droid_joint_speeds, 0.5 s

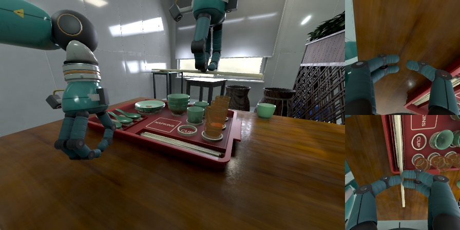R joints 112 50 -64 101 97 -100 105, 480 -69 945, -1 0 -100, 88 -47 0, 1, tips 0 -11 129, 12 7 130, -12 7 131. L joints 92 65 -72 112 -84 82 58, 418 157 784, -22 -9 -97, 97 -15 -20, 13, tips 0 16 129, 12 -14 131, -12 -14 131. Torso joints 392. Base. Head 0 21. Camera 190 0 957, 94 0 -35, 0 -100 0

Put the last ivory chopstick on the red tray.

[-0.23, -0.29, -0.20, -0.13, -0.35, 0.26, 0.04, 1.00, 0.000, 0.000, 0.000, 0.000, 0.000, 0.000, 0.000, 0.000, 0.000, 0.00, 0.00, 0.00, 0.00, 0.00, 0.00, 0.00, 0.90, 0.000, 0.000, 0.000, 0.000, 0.000, 0.000, 0.000, 0.000, 0.000, 0.000, 0.000, 0.000, 0.000, 0.00, 0.00]
